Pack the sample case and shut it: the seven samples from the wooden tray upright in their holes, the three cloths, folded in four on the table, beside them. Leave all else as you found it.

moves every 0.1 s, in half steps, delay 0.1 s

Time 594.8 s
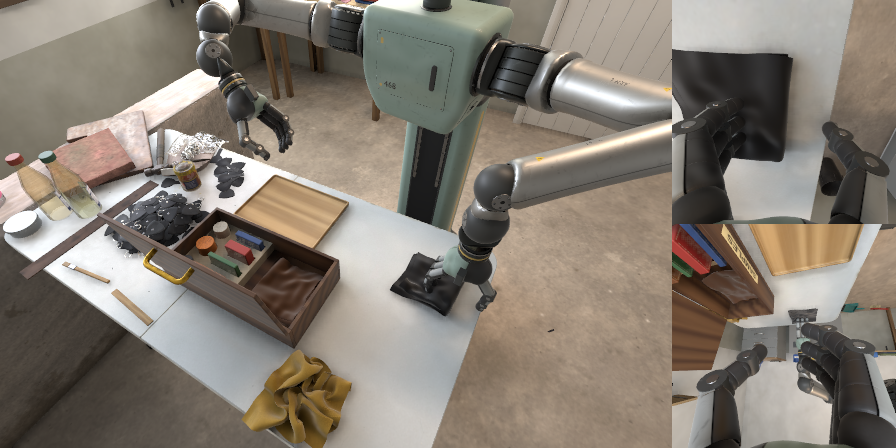C548 R460621420552567447567507574038t500471645i523528647m500527647r477528646e423580536 L561676355500600500581500441090t500555645i523447647m500447646r477446646e628574355

hold
L498498501
L495500503
L494500505
L494498506
L494498506
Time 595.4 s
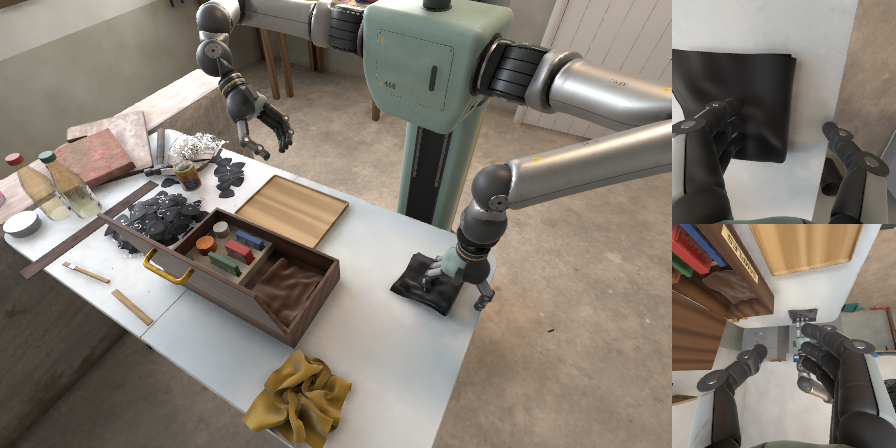C548 R460621420552567447567507574038t500471645i523528647m500527647r477528646e423580536 L560677355500600500581500441090t500555645i523447647m500447646r477446646e626574354

L494498506
L494498506
L494498505
hold
hold
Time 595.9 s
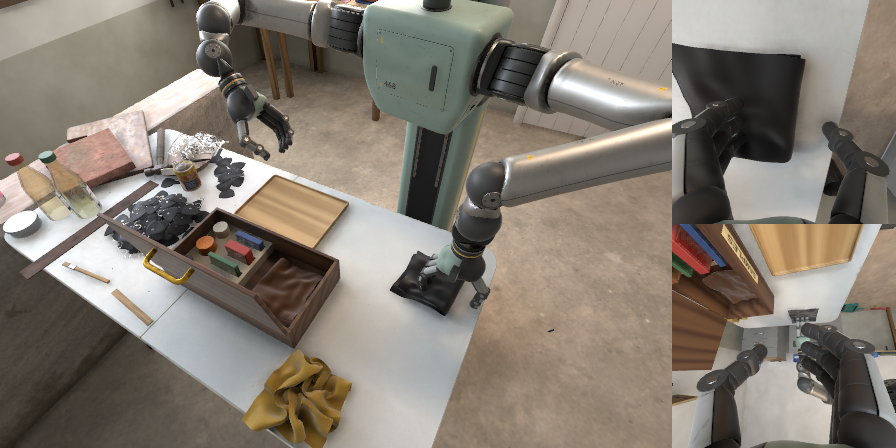C548 R460621420552567447567507574038t500471645i523528647m500527647r477528646e423580536 L558677356500600500581500441090t500555645i523447647m500447646r477447646e624573353

hold
L501502502
hold
L502502501
L502502501
L502502501e501510498
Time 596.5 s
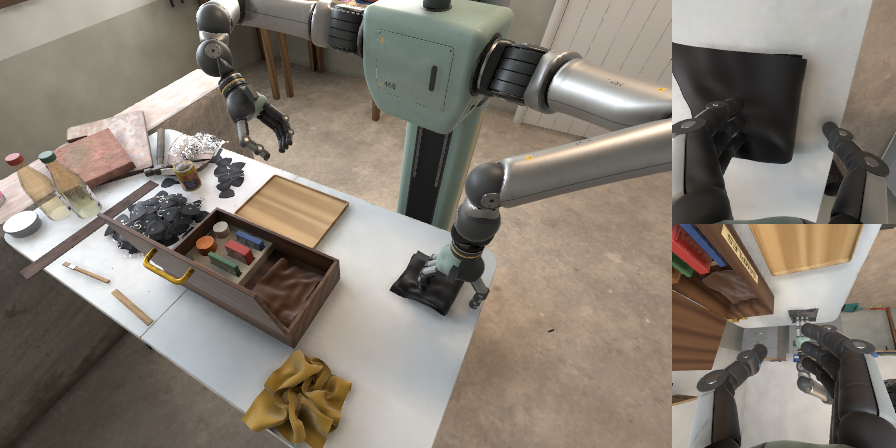C548 R460621420552567447567507574038t500471645i523528647m500527647r477528646e423580536 L558677356500600500581500441090t500555645i523447647m500447646r477447646e624574353

L504500499e502516499
L509500497e508510500
L512500493
L515498492
L514498494
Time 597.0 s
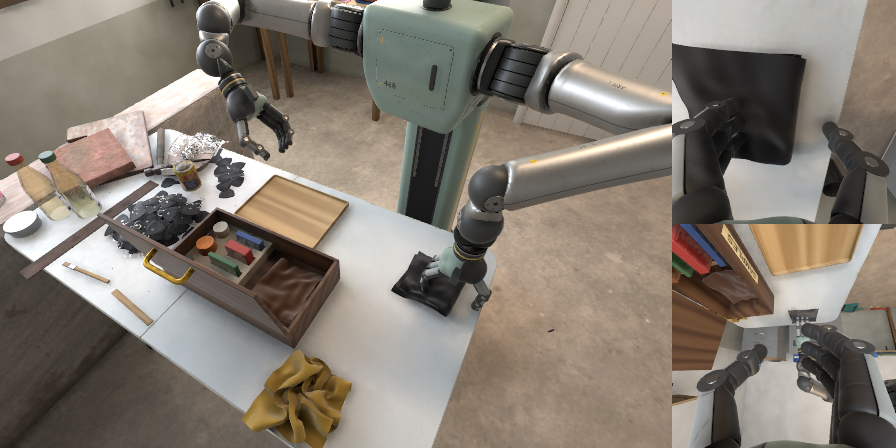C548 R460621420552567447567507574038t500471645i523528647m500527647r477528646e423579536 L559677355500600500581500441090t500555645i523446646m500447646r477447646e626576354

L514500494
L512500493
hold
hold
Li500501500
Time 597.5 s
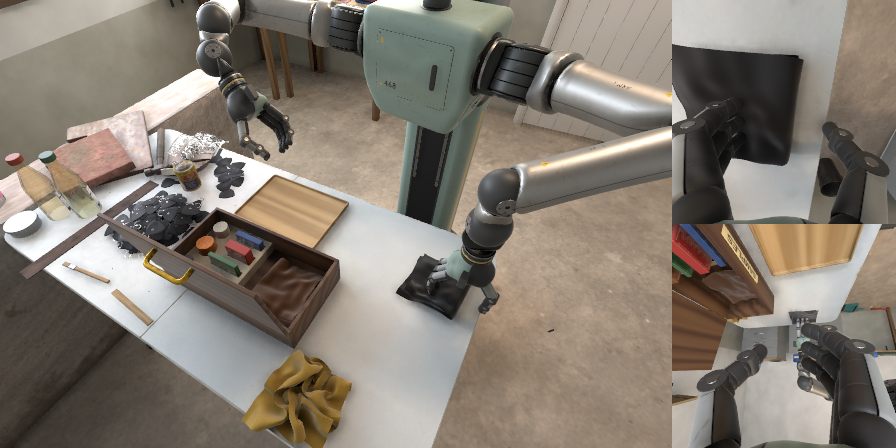C548 R460621420552567447567507574038t500471645i523528647m500527647r477528646e423579536 L562677354500600500581500441090t500555645i523446646m500447646r477447646e630577355

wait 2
L502500501
L502502501
L504502501
L506500500
L509500497i500502501m500500501
L512500495498498499500
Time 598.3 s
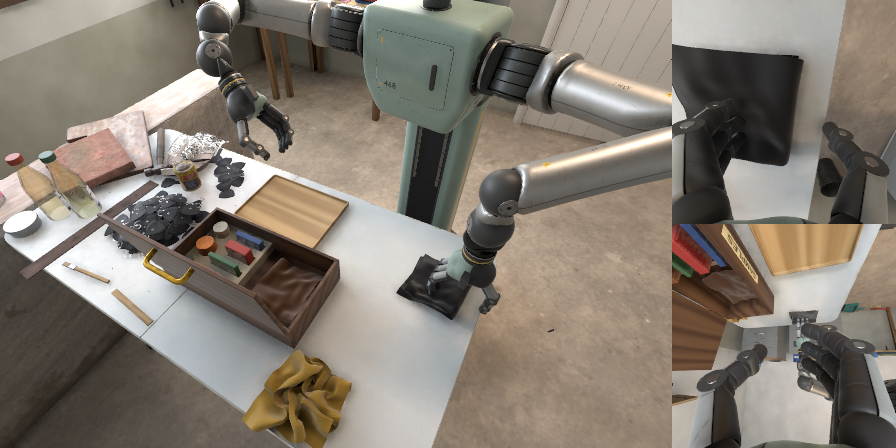C548 R460621420552567447567507574038t500471645i523528647m500527647r477528646e423579536 L563678353500600501581501441090t500555645i523446646m500447646r477446646e630577355

L514500494r500501501
L515502492500498500500
L517502493500496500500m500502500r500501500
L517502493i500503501
L517500493499498498500
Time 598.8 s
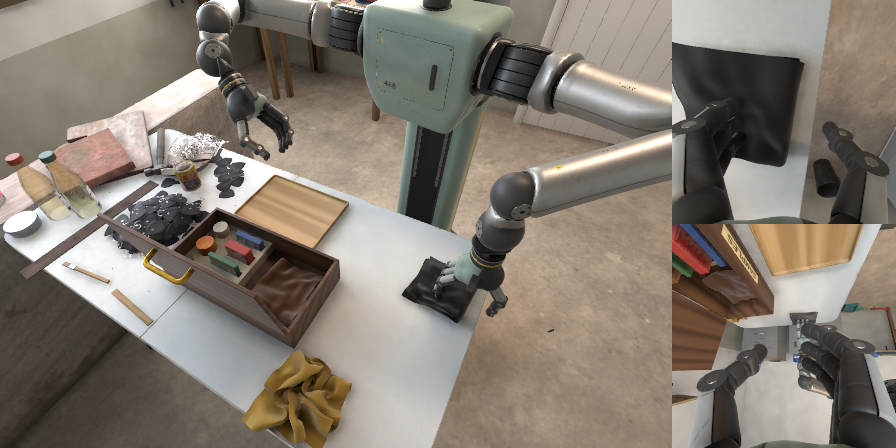C548 R460621420552567447567507574038t500471645i523528647m500527647r477528646e423579536 L566678352499600501582501443091t500555645i523446647m500446647r477447647e634579357

L517500491499498498500i500504500
L517502493499496498500
L517502493
L517502491498498499500
L517502491498498499500
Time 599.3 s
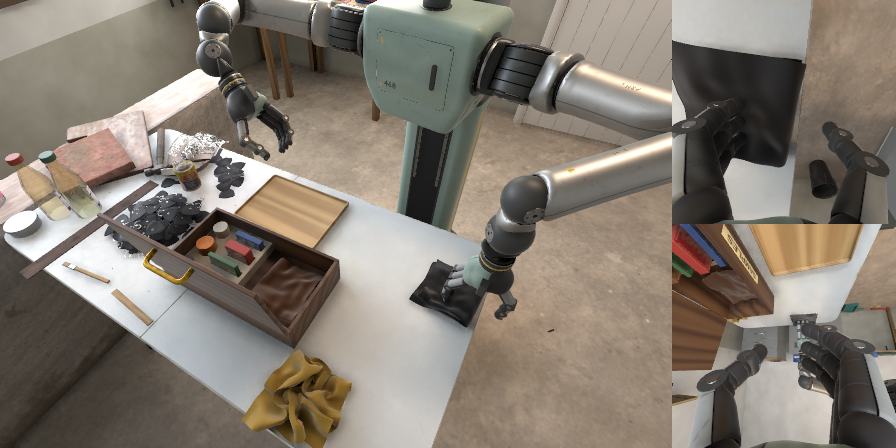C548 R460621420552567447567507574038t500471645i523528647m500527647r477528646e423579536 L570678349500600501584501445090t500555645i523448647m500447647r477447646e638580358

L517500493498496499500
L517500493
L517500493499498498500
L517500493499498498500
L515502492498496499500i500501500
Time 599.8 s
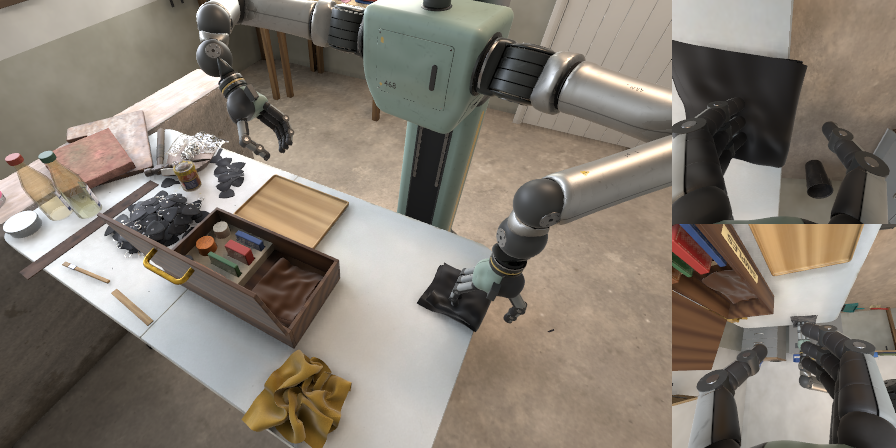C548 R460621420552567447567507574038t500471645i523528647m500527647r477528646e423579536 L574677347500600501585501447090t500555645i523448647m500447647r477447646e642582360

L517502493
L517500491499498498500
L517500491499498498500i500501501
L512502493
L509502497498498499500m500502500
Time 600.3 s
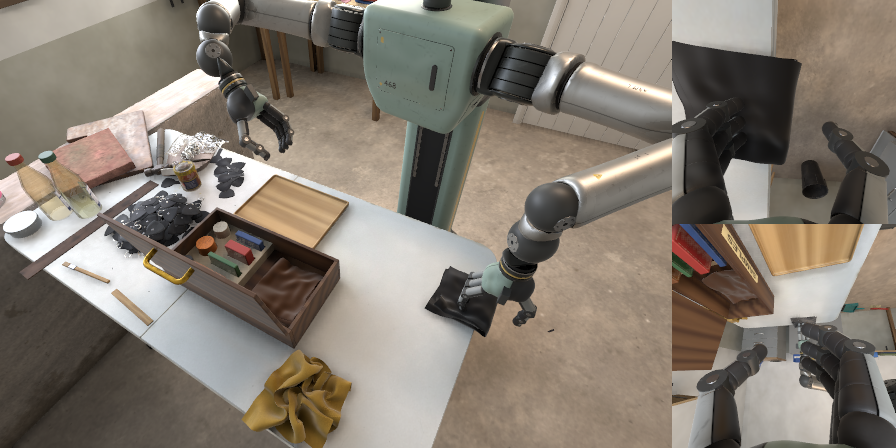C548 R460621420552567447567507574038t500471645i523528647m500527647r477528646e423579536 L578678345500600501586501449090t500555645i523447647m500447647r477447646e645583362

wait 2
Li500503500
Li500504500
L502500501t500498500i500502500m500503500r500502500
L502490501t500495500i500504500m500506500r500506500
L502478501t500491500i500507500m500509500r500509500
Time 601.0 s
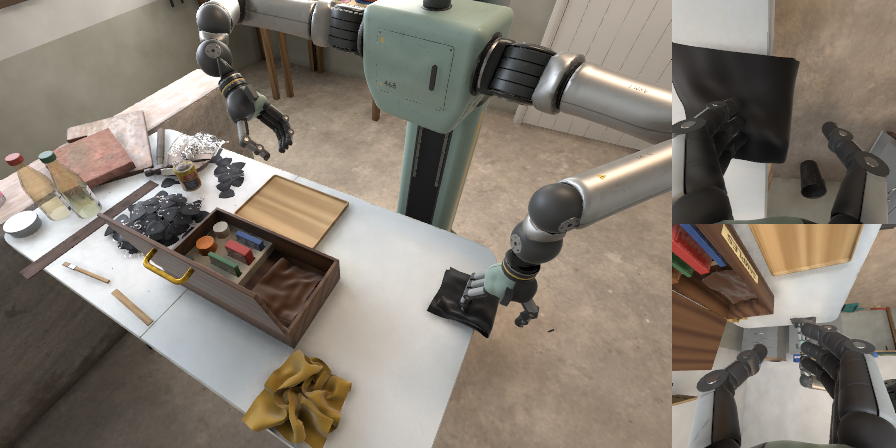C548 R460621420552567447567507574038t500471645i523528647m500527647r477528646e423579536 L578678345500600501587501450089t500555645i523447647m500448646r477447646e646584363

L502468501t500489500i500510500m500510500r500511500
L504466499500500500500t500491500i500511500m500505500r500505500
L505478497506500508500t500493500i500505500m500505500r500505500
L506490495512500516500t500494500i500505500m500504500r500505500
L509500497515502521500t500504500i500501500m500502500r500502500
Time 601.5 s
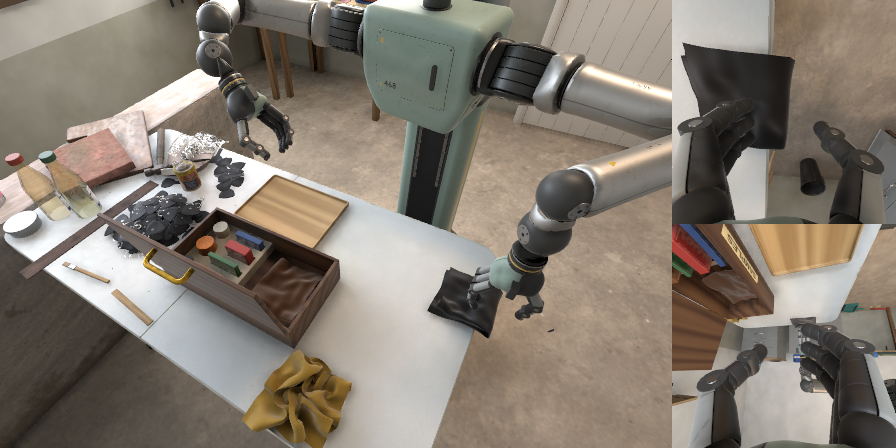C548 R460621420552567447567507574038t500471645i523528647m500527647r477528646e423579536 L579671344498600502586503450068t500544645i523458647m500458646r477458646e648584365

L512502495514502523500t500498500i500507500m500506500r500506500
L512504495516502524500t500498500i500502500m500502500r500502500
L512504495516502524500t500495500
L510506495516500524500t500499500m500499500r500499500
L507506496516500522500t500499500
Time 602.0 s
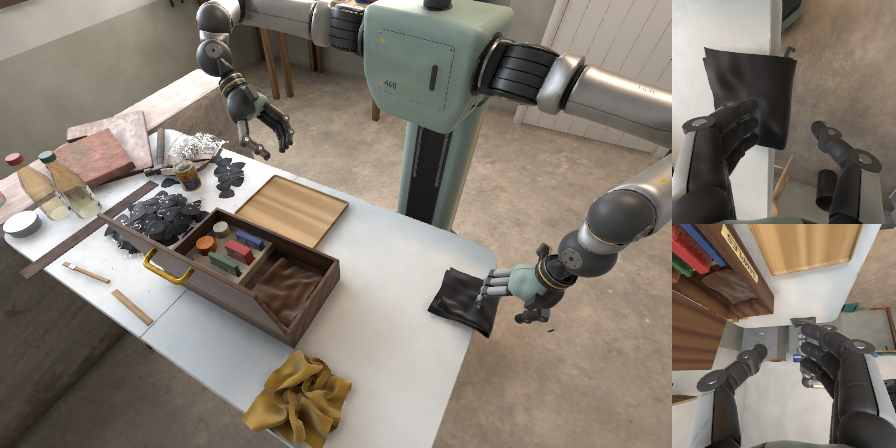C548 R460621420552567447567507574038t500471645i523528647m500527647r477528646e423579536 L581672343477596516582528451061t500541645i523462647m500463646r477463646e657591372

L507506498516502522500
L507508498516502524500
L504508499516500524500
L504510499516500524500
L502510499516500524500
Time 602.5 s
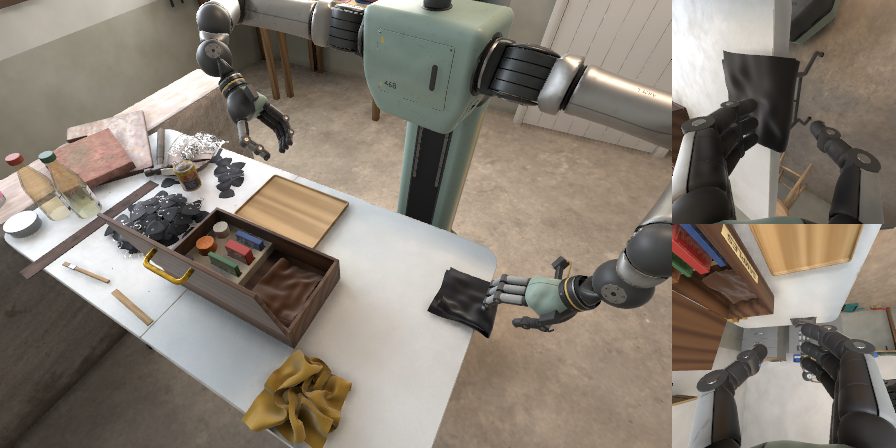C548 R460621420552567447567507574038t500471645i523528647m500527647r477528646e423579536 L582674342457585530574552457060t500540645i523462647m500462646r477462646e660594375

L502512499516500522500
L502512499516500522500
L502510499516500524500
L504510499516500524500
L502510501516500524500
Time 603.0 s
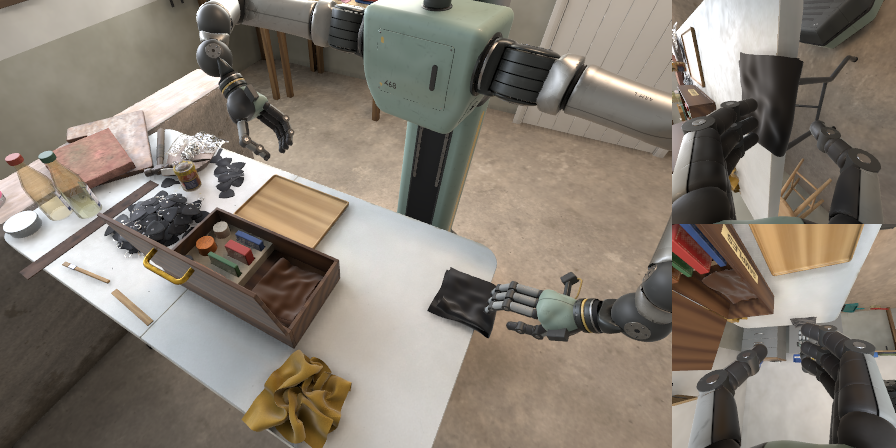C548 R460621420552567447567507574038t500471645i523528647m500527647r477528646e423579536 L583677341440568542560573467060t500540645i523462647m500462646r477462646e658593373

L500508500514498523500
L501508502511498524500e488510490
L501508504511498526500e492516491
L498508506511496526500
L496504505511496526500
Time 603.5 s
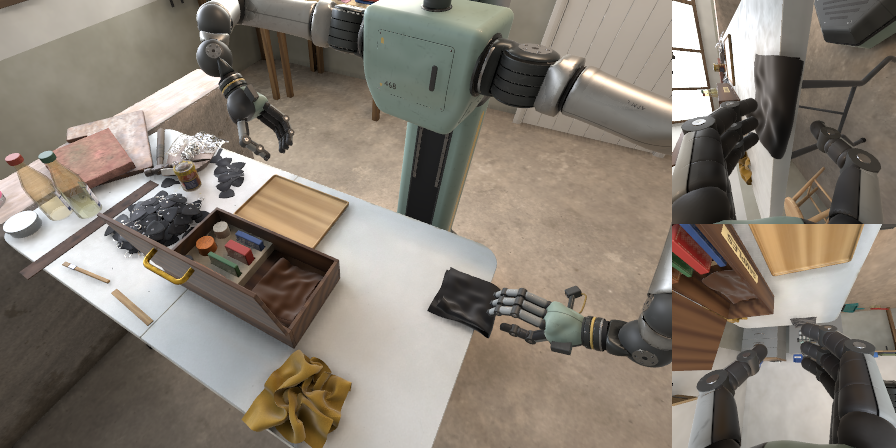C548 R460621420552567447567507574038t500471645i523528647m500527647r477528646e423580536 L583680342427547549541588478060t500540645i523462647m500462646r477462646e655595370

L496504505510496524500
L496504505509498519500
L498502506506498514500
L498498508502498509500
L493496508
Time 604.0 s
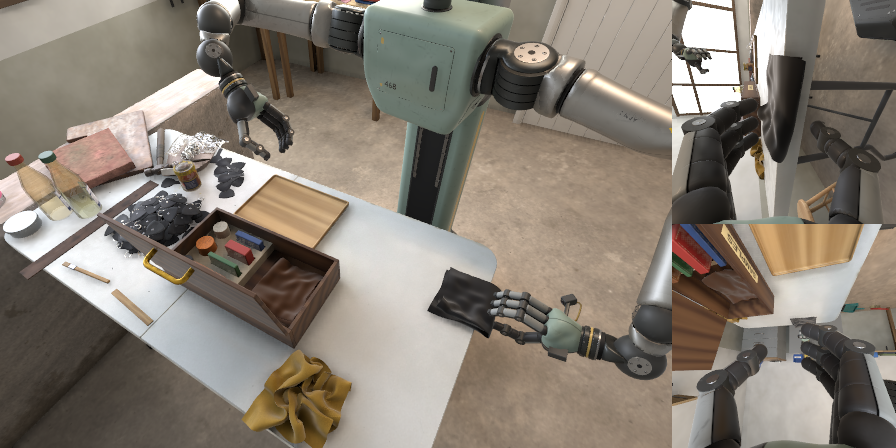C548 R460621420552567447567507574038t500471645i523528647m500527647r477528646e423580536 L581681343418527550524596487060t500540645i523462647m500462646r477462646e654599369

L489494509
L489496509
L487496509
L486496510
L488494511
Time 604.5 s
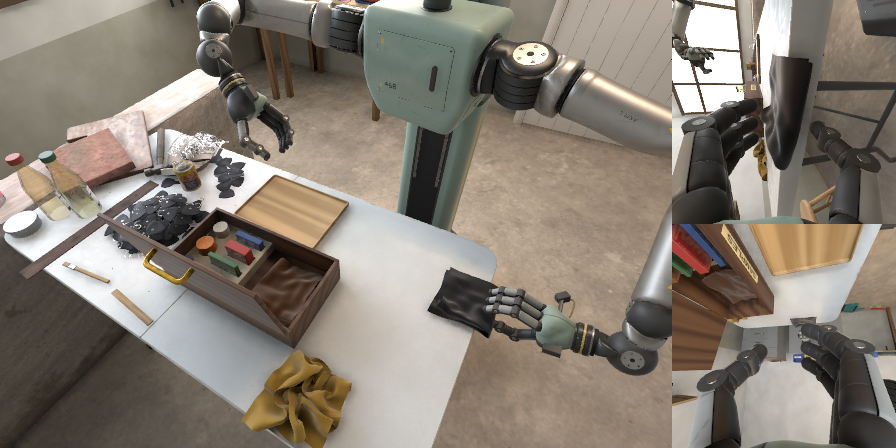C548 R460621420552567447567507574038t500471645i523528647m500527647r477528646e423580536 L579681344417526550522597487060t500540645i523462647m500462646r477462646e655599370

L489490509
L491488508
L494484505
L497482503
L499482502
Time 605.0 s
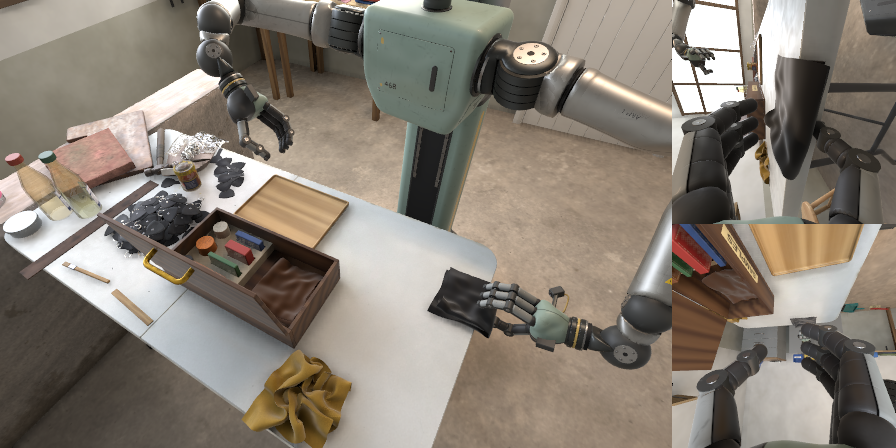C548 R460621420552567447567507574038t500471645i523528647m500527647r477528646e423580536 L576678346417526550522597487060t500540645i523462647m500462646r477462646e656598371

L502484501
L502488501
hold
hold
hold
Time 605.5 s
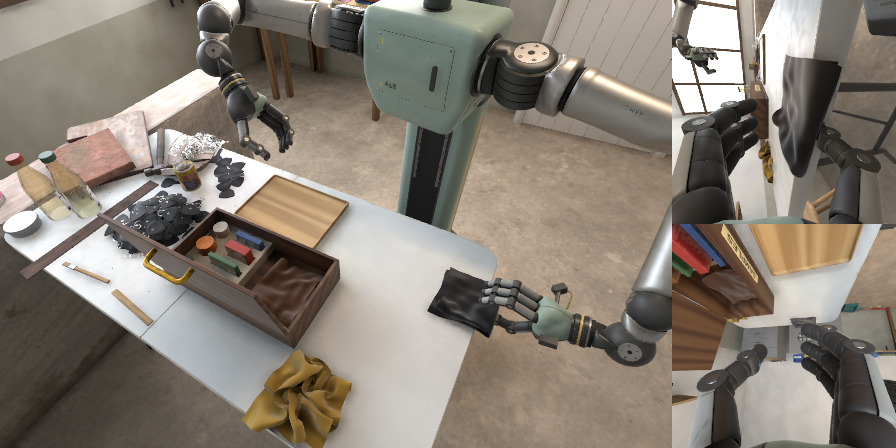C548 R460621420552567447567507574038t500471645i523528647m500527647r477528646e423580536 L576675346417526550522597487060t500540645i523462647m500462646r477462646e657597372

hold
hold
L499498504
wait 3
L502500501t500497500i500503500m500503500r500503500
Lt500495500i500505500m500505500r500505500
L502502501t500495500
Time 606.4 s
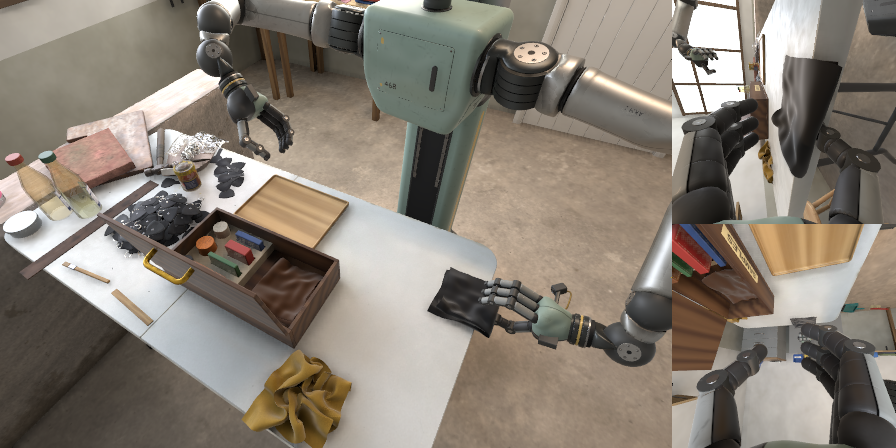C548 R460621420552567447567507574038t500471645i523528647m500527647r477528646e423580536 L576676346417526550522597487059t500539645i523463647m500463646r477463646e657597372

L502502501t500495500i500505500m500505500r500505500
L502502501t500495500i500505500m500505500r500505500
L504502501t500495500i500505500m500505500r500505500
L504502501t500495500i500505500m500505500r500505500
L502502501t500495500i500505500m500505500r500505500
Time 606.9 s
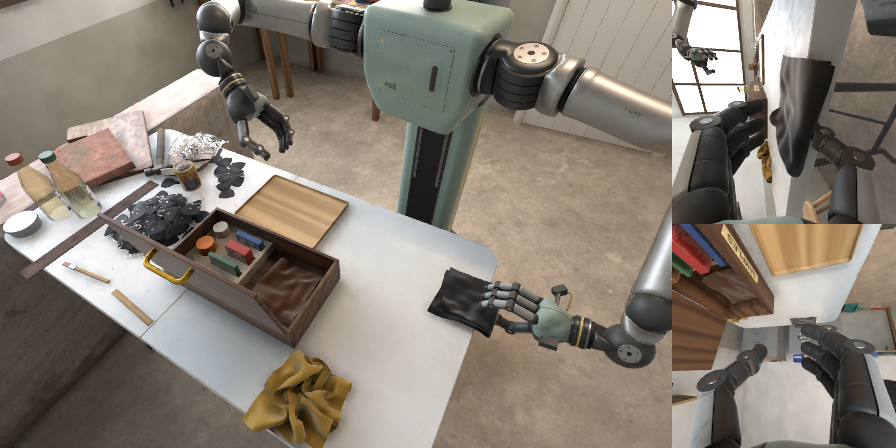C548 R460621420552567447567507574038t500471645i523528647m500527647r477528646e423580536 L577677346417526550522597487045t500533645i523470647m500470647r477470646e656597371

L502502501t500495500i500505500m500505500r500505500
L502502501t500495500i500505500m500505500r500505500
L502502501t500495500i500505500m500505500r500505500
L502502501t500495500i500505500m500505500r500505500
Lt500495500i500505500m500505500r500505500
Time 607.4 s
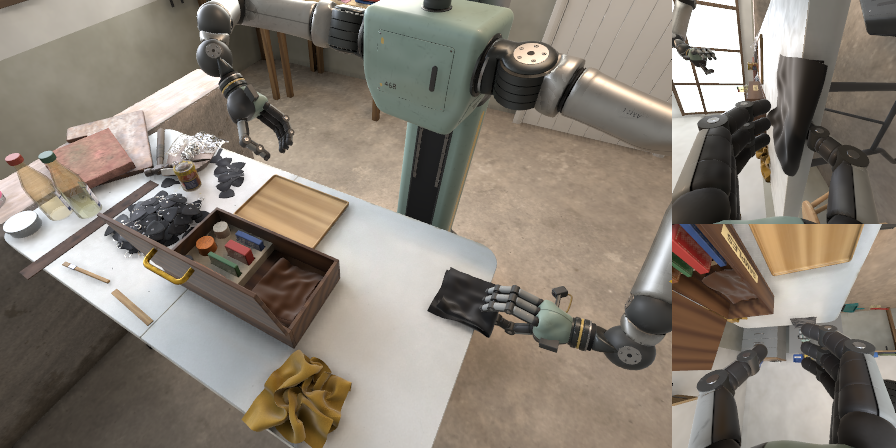C548 R460621420552567447567507574038t500471645i523528647m500527647r477528646e423580536 L577678345417526550522597487031t500526645i523477647m500477646r477477646e656598371

L502500501t500495500i500505500m500505500r500505500
L502502501t500495500i500505500m500505500r500505500
L502502501t500495500i500505500m500505500r500505500
L502502501t500495500i500505500m500505500r500505500
L502502501t500495500i500505500m500505500r500505500
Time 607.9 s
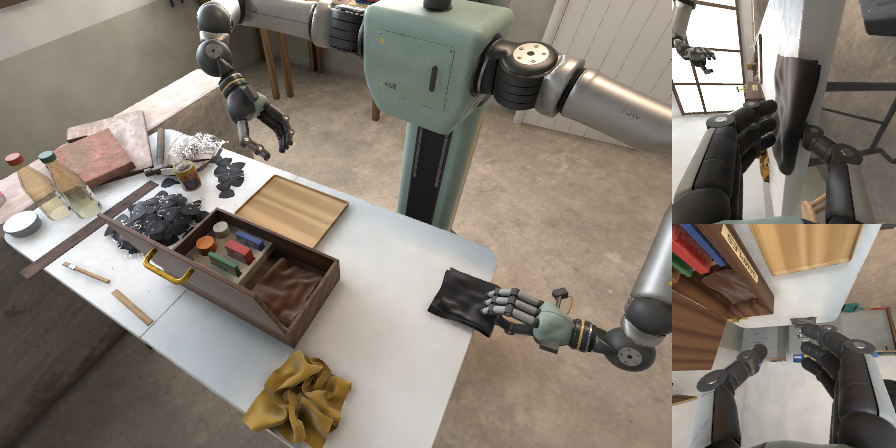C548 R460621420552567447567507574038t500471645i523528647m500527647r477528646e423580536 L578679345417526550522597487017t500520645i523484647m500485647r477484646e655598371

L502502501t500495500i500505500m500505500r500505500
L502502501t500495500i500505500m500505500r500505500
L502502501t500495500i500505500m500505500r500505500
L504502501t500495500i500505500m500505500r500505500
Lt500495500i500505500m500505500r500505500
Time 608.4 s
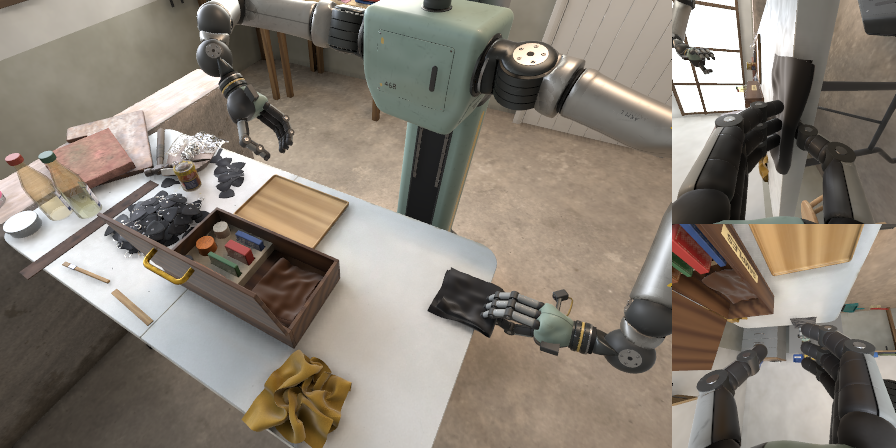C548 R460621420552567447567507574038t500471645i523528647m500527647r477528646e423580536 L578680345417526550522597487004t500513645i523491647m500491647r477491647e655598370

L501500502t500495500i500506500m500505500r500505500
Lt500494500i500506500m500506500r500505500
Lt500493500i500506500m500508499r500506500
Lt500494498i500503499m500506498r500503499
Lt500489495i500506497m500510496r500506497
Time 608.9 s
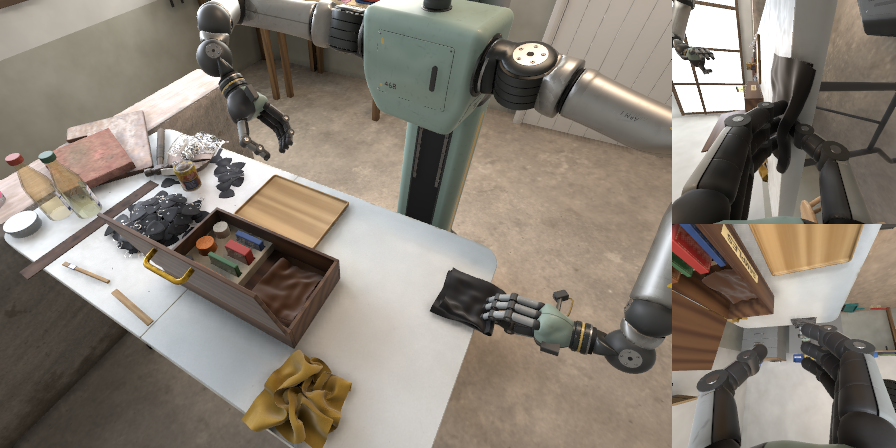C548 R460621420552567447567507574038t500471645i523528647m500527647r477528646e423580536 L578680345417526550522597487001t500511647i523497648m500492649r477497648e655599370

Lt500484492i500509496m500513494r500508496
hold
hold
hold
hold
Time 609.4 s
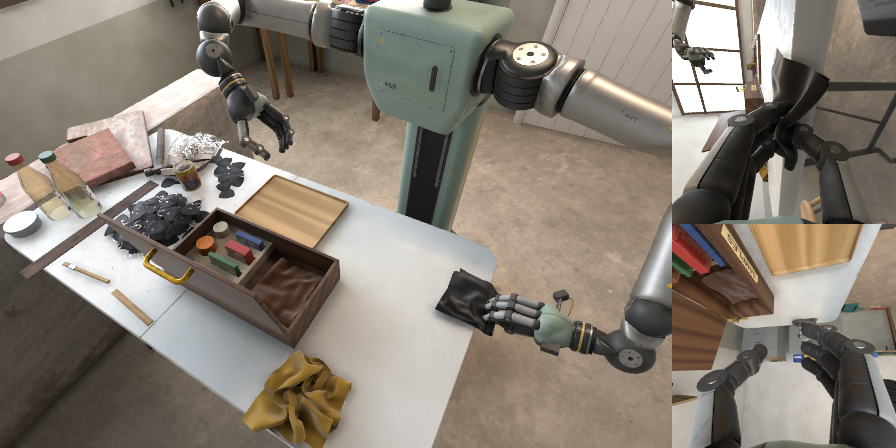C548 R460621420552567447567507574038t500471645i523528647m500527647r477528646e423580536 L578680345417526550522597487001t500510646i523501646m500491649r477501646e655599370

hold
hold
L498490499499504496500
L498478499498508491500
L498464501496512484500
L497456503495514482500
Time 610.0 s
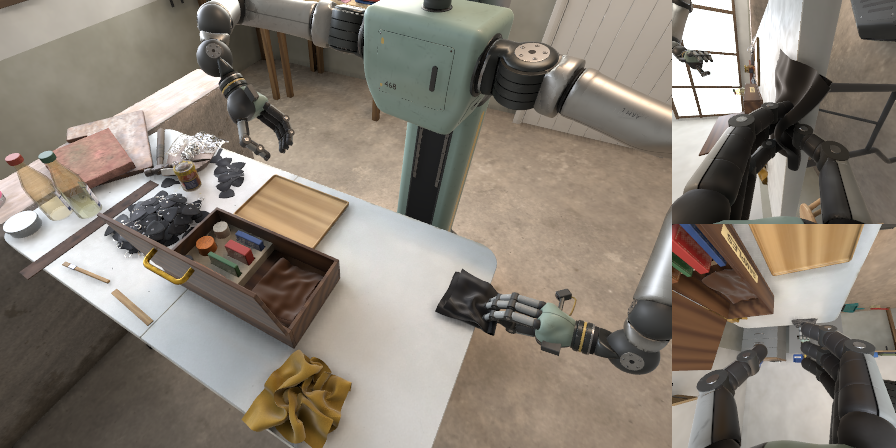C548 R460621420552567447567507574038t500471645i523528647m500527647r477528646e423580536 L578678344420530553526595485000t500509646i523502646m500491649r477502645e654597369

L496452501494516479500
L498456501494514477500
L495456503490512476500
L493460504488510478500
L491460502486508477500
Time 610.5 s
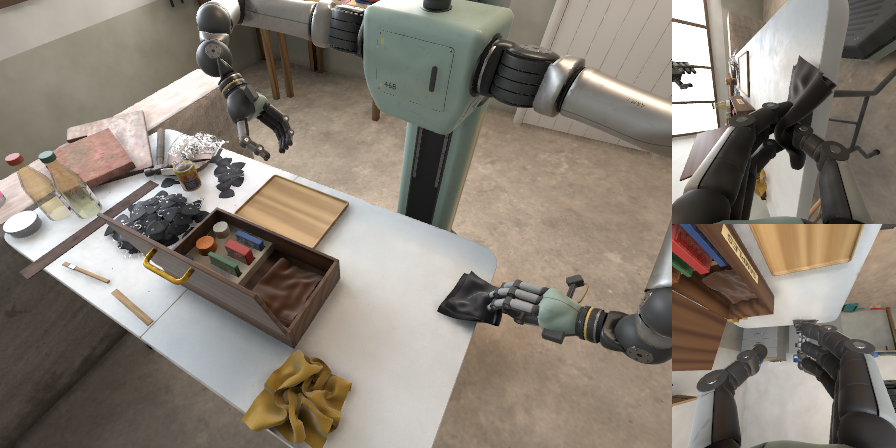C548 R460621420552567447567507574038t500471645i523528647m500527647r477528646e423580536 L578667345435549558542587475000t500509646i523502646m500491649r477503645e651592367

L489462503486508477500
L487464502486508477500
L485464502486508477500
L485462502484506478500
L484460504484502478500
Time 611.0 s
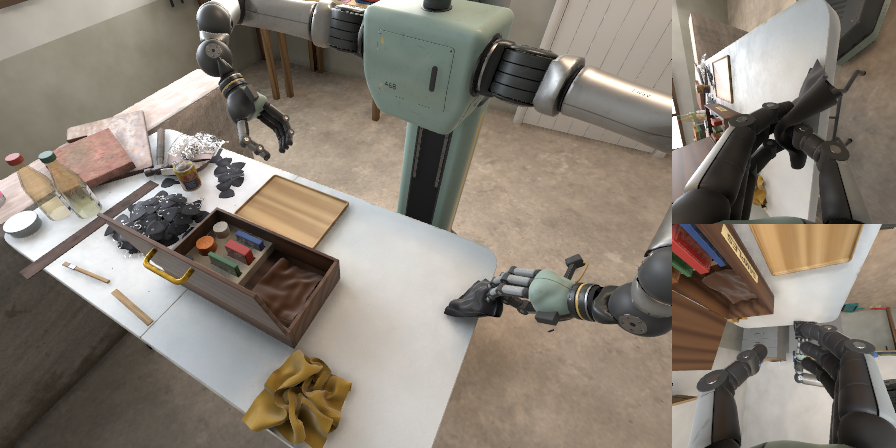C548 R460621420552567447567507574038t500471645i523528647m500527647r477528646e423580536 L575657344451568555557572461000t500509646i523502646m500491649r477503645e650588366

L482456503484500478500e494474494
L480454502481498480500e490460497
L477456501481498482500e489460495
L474458503481496480500e481458492
L472464502481496480500e478454491
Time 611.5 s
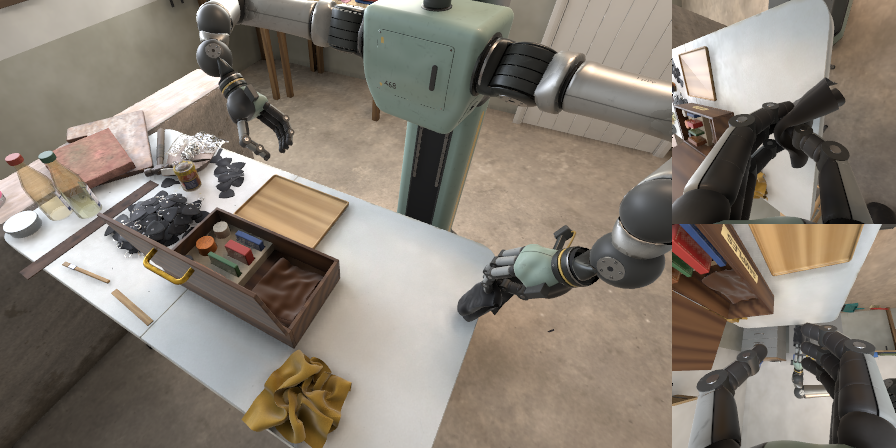C548 R460621420552567447567507574038t500471645i523528647m500527647r477528646e423580536 L569647344466584541570552451000t500509646i523502646m500491649r477503644e649581365

L470468501482496482500e474458490
L470476503485498487500
L466482502488496492500
L462484501489496495500
L460484502489496497500
